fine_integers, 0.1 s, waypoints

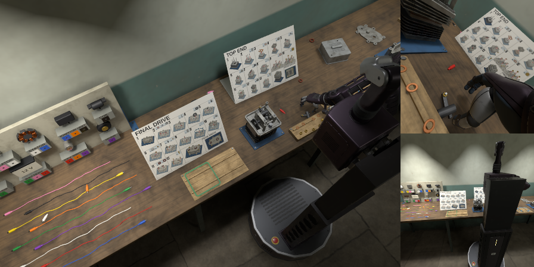R 356 -222 53, 3 1 -100, 94 33 3, 55, tips 13 5 104, 20 73 105, 5 73 105, -8 34 55, -18 33 50. Base. Camera -154 648 1407, 44 -20 -88, -49 -87 -5
35633,-22193,5263,18144,25453,412,5536,1299,521,10432,2029,7298,10499,495,7335,10537,-788,3360,5514,-1793,3269,4998,0,0,0

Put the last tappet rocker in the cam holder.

35219,-21693,5246,14744,27601,454,5565,1302,493,10429,2022,7226,10495,489,7263,10534,-789,3360,5523,-1767,3318,4964,-11,-13,4
